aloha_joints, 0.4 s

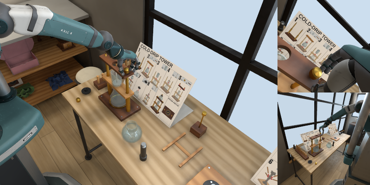R joints -70 29 96 17 0, 261 591 314, 0 0 -100, 35 94 0, 34, tips 15 19 125, 20 64 124, 4 73 125. Torso joints 677. Base. Camera 780 -75 993, -41 59 -70, 82 57 0
[-1.219, 0.513, 1.680, 0.303, 0.005, 0.36, 0.015, 0.019, 0.125, 0.020, 0.064, 0.124, 0.004, 0.073, 0.125, 0.677, 0.000, 0.000, 0.000]

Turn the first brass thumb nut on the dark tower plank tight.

[-1.259, 0.469, 1.751, 0.277, -0.002, 0.41, 0.015, 0.019, 0.125, 0.021, 0.074, 0.125, 0.004, 0.074, 0.126, 0.677, 0.000, 0.000, 0.000]
